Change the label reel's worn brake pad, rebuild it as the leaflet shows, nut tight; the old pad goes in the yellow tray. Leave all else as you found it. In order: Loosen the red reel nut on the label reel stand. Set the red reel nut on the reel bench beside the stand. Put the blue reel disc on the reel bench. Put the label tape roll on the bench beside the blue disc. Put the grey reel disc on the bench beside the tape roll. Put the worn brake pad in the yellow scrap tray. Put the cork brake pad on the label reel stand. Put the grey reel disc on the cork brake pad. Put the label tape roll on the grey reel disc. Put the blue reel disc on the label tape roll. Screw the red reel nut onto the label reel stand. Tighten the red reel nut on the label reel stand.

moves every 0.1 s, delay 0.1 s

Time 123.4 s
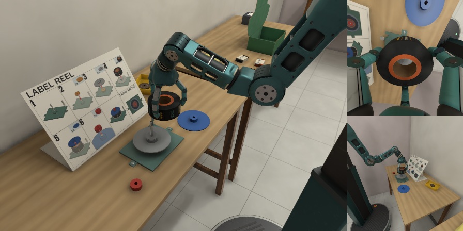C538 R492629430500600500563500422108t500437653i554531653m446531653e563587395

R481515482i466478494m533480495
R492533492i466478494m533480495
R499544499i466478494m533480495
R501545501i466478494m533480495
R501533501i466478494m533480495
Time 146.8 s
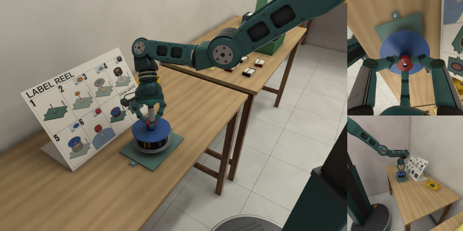C538 R482640422500600501492499600031t500476651i520512651m479512651e538569411

R501501500499560501500i490499497m511495495
R501501500500559501500i490499497m511495495
R501501500500559501500i490499497m511495495
R501501500500560501500i490499497m511495495
R501501500501559502500i490499497m511495495
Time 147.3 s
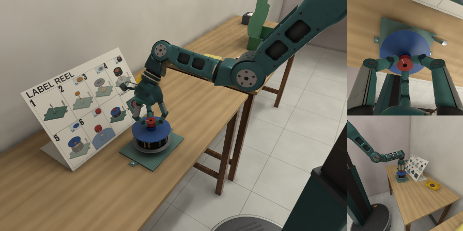C538 R482640422501600500582499557032t500476651i521512651m479512651e554582404

R501500499501554502500i490499497m511495495
R500500499501534502500i490499497m511495495
Ri490499497m511495496
Rt500506498i490499496m511495495
R500500500500500500500i490499496m511495495
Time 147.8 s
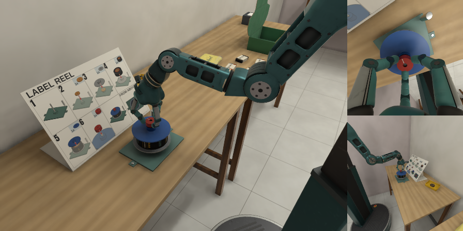C538 R482640422500600500600500499032t500475651i521512651m479512651e561586397

Rt500504499i493499498m508497497
R500500499500498500500t500501500i498500500m502499500
R500500499500497500500t500499500i501500500m499500500
R500501499500497500500t500499500i501501500m499501500
R500501500500492499500t500498500i502501500m498501500
R501501500500472499500t500498500i502501500m498501500
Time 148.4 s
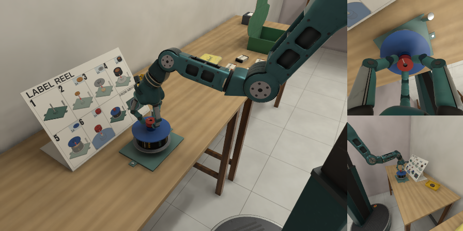C538 R482640422500600500600500503035t500474652i522513651m478513651e561586397

R500500501500451500500t500494500i505503500m495503500
R500500501500441500500t500494500i505503500m495503500
R499499501499439500500i505503501m495503501
R499499501499439500500
R499499501499439501500m498501501
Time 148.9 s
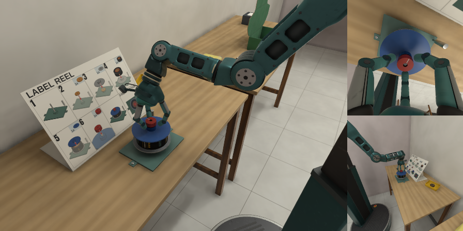C538 R483641422500600501561499580048t500467652i528516652m472516652e553581404

R499500500500439501500
R499499500501439501500
R500499499502439501500
R500499499502439501500
R500499499502439500500
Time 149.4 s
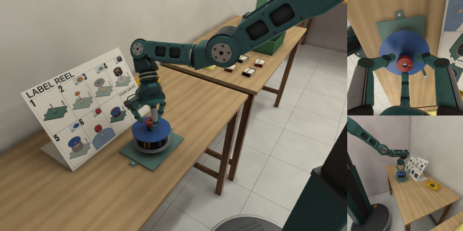C538 R482641422497600501459498591050t500467652i529517652m471517652e537567411

R500499500503440500500
R500499499503439499500
R500500499503439499500
R499499500502439499500
R500501500502439498500
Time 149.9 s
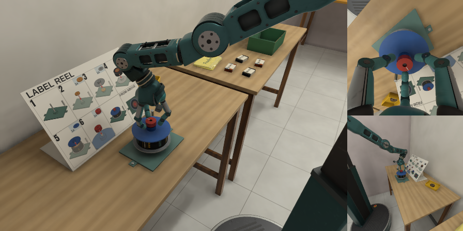C538 R482640422496600501400496507050t500467652i529517652m471517652e526558406

R499500500502439498500
R500501500502439498500
R500501500501439498500
R500500500501439499500
R500500500501439500500
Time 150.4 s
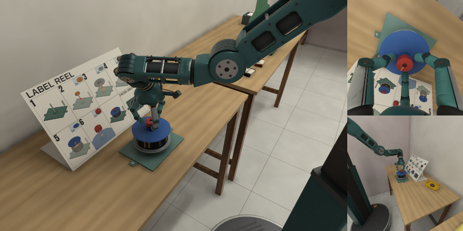C538 R482640422500600499447499415050t500467652i529517652m471517652e535571396

R501500500501439500500
R501500500500439500500
R501500500500439501500
R501501500500441501500
R500500500500446501500
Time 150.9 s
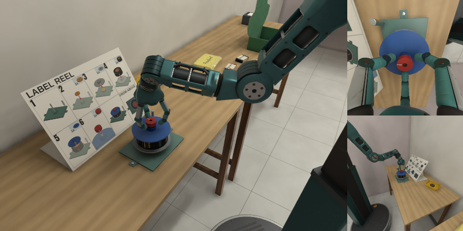C538 R482640422501600500549500413050t500467652i529517652m471517652e553584393

R499500501500465501500
R499500501500486501500
hold
hold
Rt500502500i498499500m502499500
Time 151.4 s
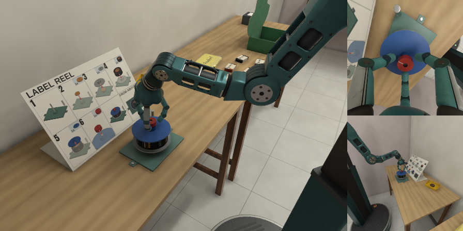C538 R482640422500600500580500440050t500467652i529517652m471517652e560586394

R501500500499503500500t500507500i493496500m507496500
R501500500500504500500t500511500i490494500m510494500
R500500500500508500500t500511500i489494500m510494500
R500500499500526500500t500501500i498499499m502499499
R501500499499546500500t500502498i496498497m504498497
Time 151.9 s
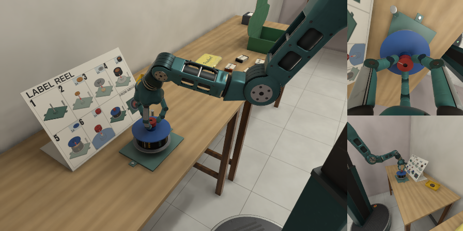C538 R482640422500600500574500433033t500475653i521512653m479512653e559586394

R500501499500558500500t500506497i491495495m509495495
R499500500500561500500t500509496i490494495m510494495
R499499500501562500500
R499499500500561500500
R499499500500561500500
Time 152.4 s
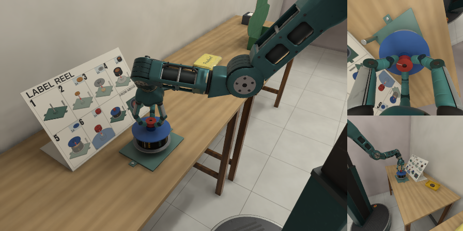C538 R482641421499600500482500402032t500475651i520512651m479512651e547580393

R499499500500561501500
R499499501499561501500m509494496
R500499501498561502500
R500499501498562502500
R500499501498562502500
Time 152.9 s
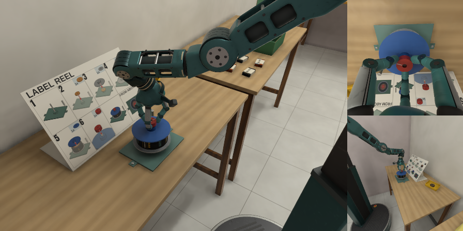C538 R482641421496600501405497469032t500475651i520512651m479512651e530565400

R500499501497561501500
R500499501496561501500
R501499501496561501500
R501499501497562500500
R501499500497561500500
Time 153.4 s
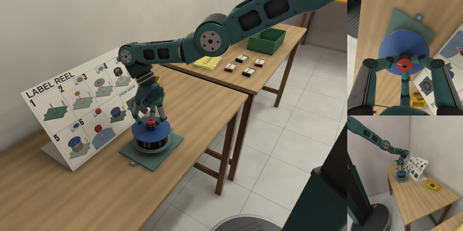C538 R482641422497600502428496569032t500475651i520512651m479512651e528559409

R501499500497562499500
R501499500497562500500
R501499500498561500500
R501499499499561501500i491494496m509493496
R501499499499562501500i491494496m509493496
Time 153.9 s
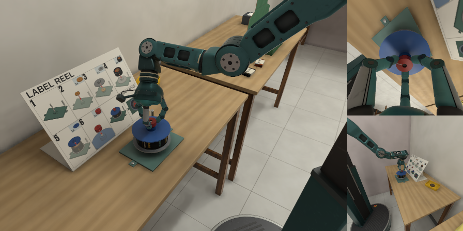C538 R482641422501600501527499596032t500475651i520512651m479512651e543573409

R501499499499562502500i491494496m509493496
R501499499500561501500i491494496m508493496
R501499498500560501500i492494496m508493496
R500499498500556502500i492494496m508493496
R499499499501538502500i492494496m508493496
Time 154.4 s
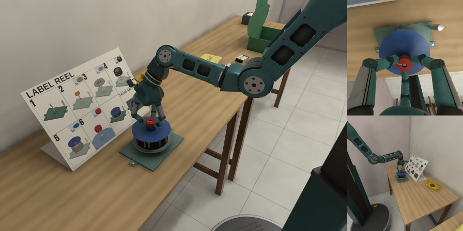C538 R482641422501600499597499523032t500475651i520512651m480512651e558585401

Ri492494496m508493496
R499499499i492494496m508493496
R499499499500500501500i492494496m508493496
Rt500506498i493495497m506494497
R499499499500499501500t500502499i497498499m503498499
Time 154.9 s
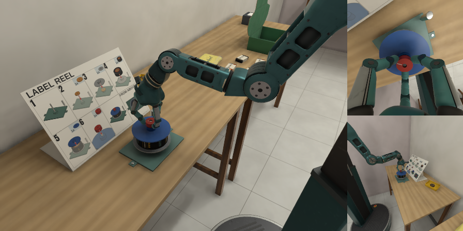C538 R482641422500600500600500499032t500475651i520512651m480512651e561586397

R499499499500498500500t500499500i501500500m499500500
R499499499500497500500t500499500
R499499499500494500500t500498500i501501500m498501500
R500500499500477500500t500498500i501501500m498501500
R500500500500457500500t500494500i505503500m495503500
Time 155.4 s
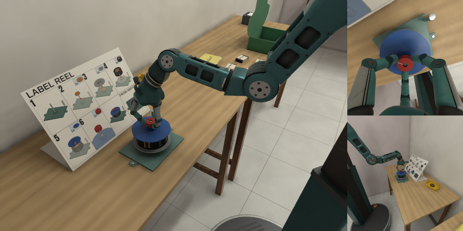C538 R482641422500600500600500507036t500473652i523513652m478513652e561586398

R500500501500444500500i506504500m494503501
R499499501500440501500
R499499501500439501500t500498501m497502501
R499499501500439500500m498501500
R500499500500439500500
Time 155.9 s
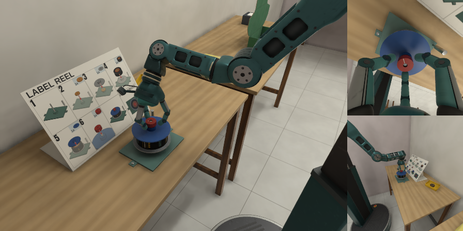C538 R482641422499600501548499588049t500467652i529517652m472516653e552580406

R500499499500439500500
R500500500501439501500
R500499500502439501500
R500499499502439501500
R500499499503439500500
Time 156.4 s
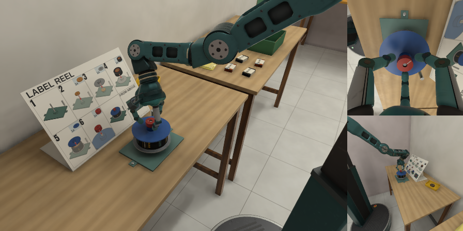C538 R482641422496600501437497578051t500467653i529517652m471517652e532562411

R500499499503439500500
R500499499503439499500
R499500500503439499500
R499500500503439498500
R500500500502439498500
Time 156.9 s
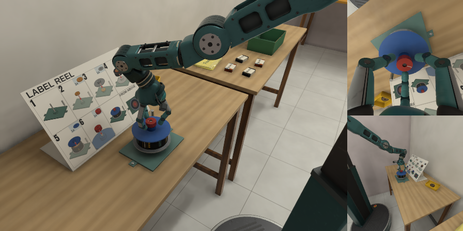C538 R482640422496600500400496492051t500467653i529517652m471517652e526559404

R500500500502439498500
R500501500502439498500
R500500500501440499500
R501500500501439499500
R501500500501439500500
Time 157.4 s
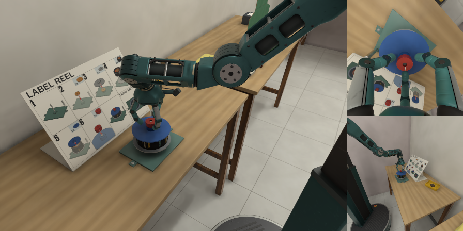C538 R482640422500600499460499408051t500467653i529517652m471517652e538573395

R501501500501439501500
R501500500500440501500
R501500500500440501500
R500500500500442501500
R499500501500458501500
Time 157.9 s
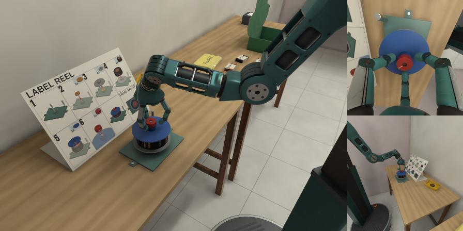C538 R482640421500600500561500421051t500467653i529517652m471517652e556585393

R499500501500480501500
hold
hold
R500500500500502500500t500501500m501500500
R500500500500503500500t500507500i495497500m505497500
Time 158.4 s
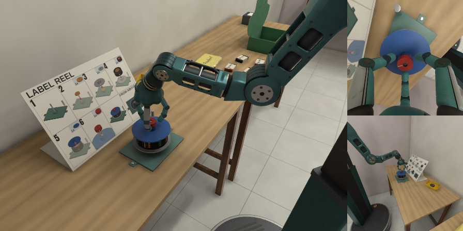C538 R482640422500600500580500441051t500467653i529517652m471517652e560586394

R500499500500504500500t500512500i490494500m510494500
R500500500500508500500t500512500m510494500
R501500500499526500500t500505500i490494500m509495500
R501501499499546500500t500502499i499499499m501499499
R501501499500558499500t500506496i494497496m505497496
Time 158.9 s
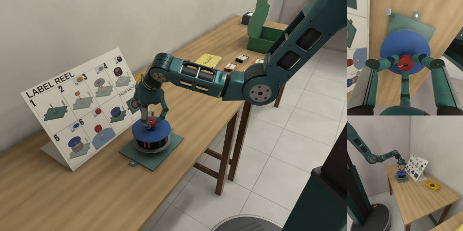C538 R482640422499600499562500422033t500475654i522512653m479512653e558586393

R500501499500561499500t500511495i491495494m510494494
R499500499500562500500
R499499499500561500500t500509496
R499499499500561500500
R499499499500561501500
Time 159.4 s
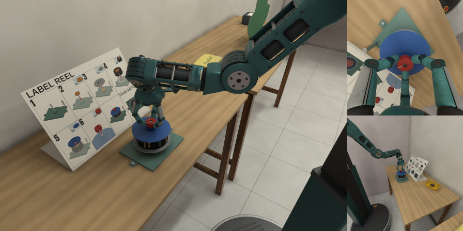C538 R482641422499600500461499408032t500476652i521512651m479512652e543577394

R499499499499561501500
R499499499498561502500
R499499500498561502500
R499499500498561502500
R499499500497562502500
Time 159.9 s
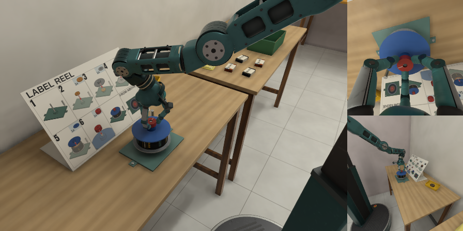C538 R482641422496600502401496490031t500476652i521512651m479512652e528561402

R499499500496562502500
R499499500496562501500
R499499500496561500500
R499499500496561500500
R499499500497561500500
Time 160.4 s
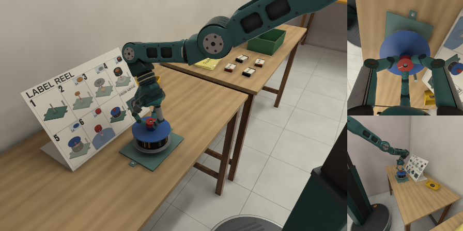C538 R482641422498600502445497583032t500476652i521512651m479512652e530561410

R500499500498561500500
R500499500498562501500
R500499500499562501500
R500499500499562501500
R500499500500561501500
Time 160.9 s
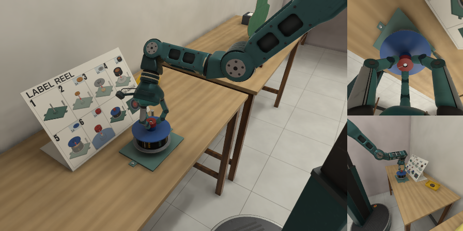C538 R482641422502600500556499583032t500476652i521512651m479512652e550579406

R501499500500562502500
R501499499500560502500
R501499499500556502500m509493495
R500499499501538502500t500509497m509493496
Ri492494497m509493496
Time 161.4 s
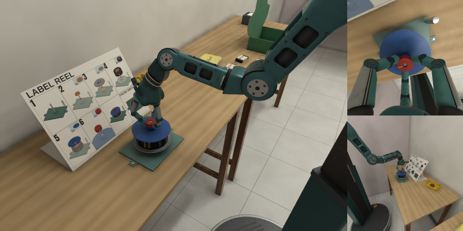C538 R482641422501600499600500506032t500476652i521512651m480512651e560586399

Ri492494497m509493496
R500499499500500500500i492494497m509493496
Ri492494496m509493495
Ri492494496m509493496
Rt500507498i493495497m507494497
R500499499500499501500t500503499i497498499m503498499
R500499499500497501500t500499500i501500500m499500500
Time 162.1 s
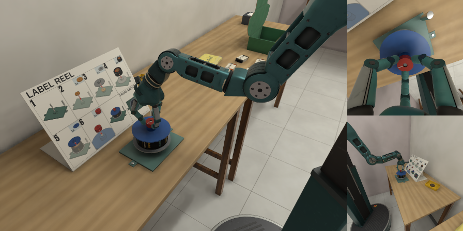C538 R482641422500600500600500499032t500476652i521512651m480512651e561586397

R500499499500496500500t500499500i501501500
R500499499500494500500t500498500i502501500m498501500
R500500500501477500500t500498500i502501500m498501500
R501500501501457500500t500494500i504502500m495503500
R500499501500444500500i504503500m495503500
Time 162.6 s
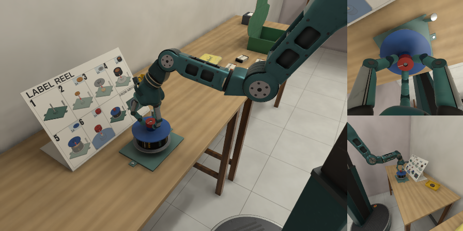C538 R482641421500600500599500514037t500473653i524514652m478513652e561586398

R499499501499440500500
R499500501499439500500
R499500501500439500500m499501501
R499499500500439500500
R499498499501439501500i500500501
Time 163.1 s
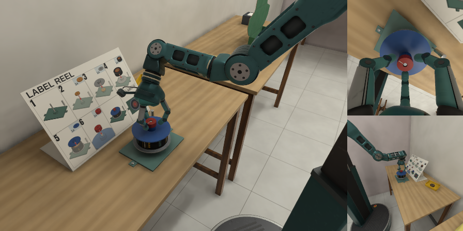C538 R482641422500600501538499592047t500468653i528516652m473516652e548577408

R500499499501440501500
R500499500502439501500
R500499500502439501500
R500499499503439500500
R500499499503439500500
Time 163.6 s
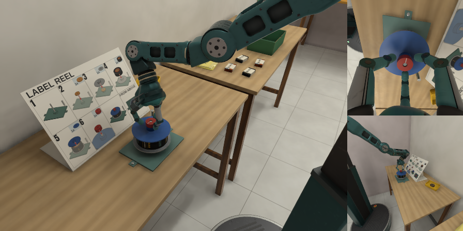C538 R482641422496600501437496577048t500468653i528516653m472516653e532562410

R499499499503439499500
R500500500503439498500
R499500500503439498500
R500500500502439498500
R500500500502439498500
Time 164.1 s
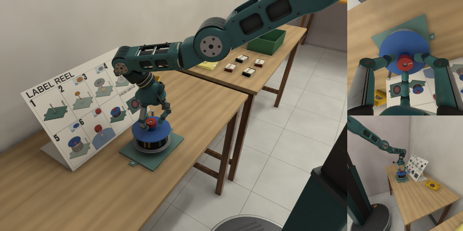C538 R482640422496600501402497481048t500468653i528516653m472516653e527561402

R500500500501439498500
R500501499501439499500
R500501500501439500500
R501501500501439500500
R501500500501439500500
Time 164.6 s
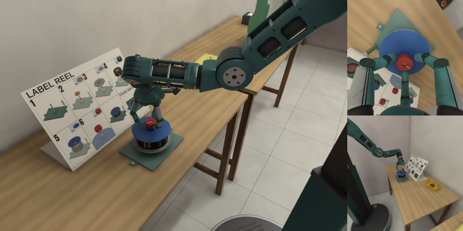C538 R482640421500600499470499404048t500468653i528516653m472516653e542576394

R501500500500439500500
R501500500500440501500
R500500500500442501500
R500500501500459502500
R499499501500481502500
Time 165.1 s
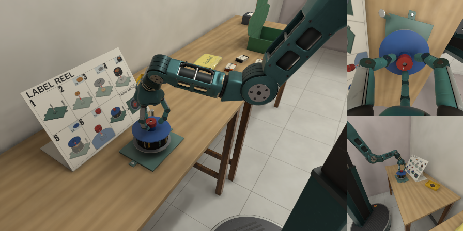C538 R482640421501600500569499428048t500468653i528516653m472516653e558586393

R500500500500495501500
hold
hold
R500500500499502500500t500501500i498499500m501499500
R500500500499503500500t500507500i493496500m506496500
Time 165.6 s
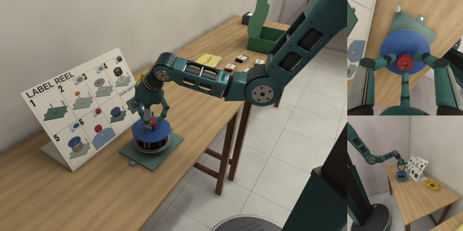C538 R482640422499600501580501441048t500468653i528516653m472516653e560587394

R500500500500504500500t500512500i489494500m511494500
R500500500500507499500t500512500i490494500m511494500
R501500499500526499500t500503499i495497498m505497498
R501501499500547499500t500505497i491495495m507496496
R501501499500558500500t500508495i489493493m510494494
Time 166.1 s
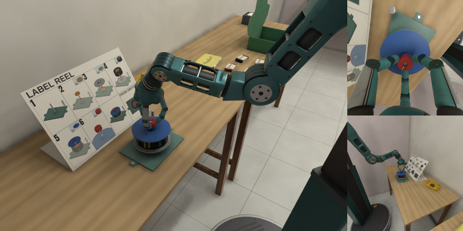C538 R482640422500600500569500428033t500475654i522512654m479512654e558586393

R500500499500561500500t500510495m510494494
R500500499500561500500
R500499499500561500500
R500499499500562500500
R500499499500562501500
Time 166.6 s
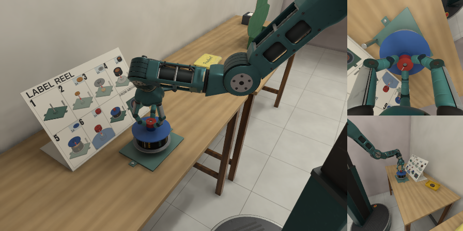C538 R482641422499600500472499404032t500475652i521512652m480512652e543577394

R500499499499562501500
R500499499498561502500
R500499500498560502500
R500498500498561502500
R500498500497561501500
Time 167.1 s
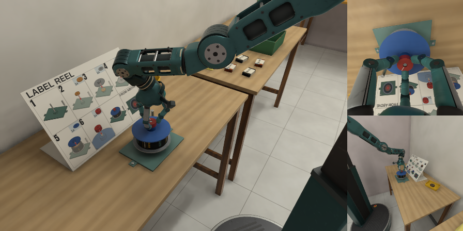C538 R482641422496600501402496480032t500475651i520512652m479512652e528562402

R499499500497561501500
R499499500497561501500
R499499500497561500500
R499499500497561500500
R499499500498561499500
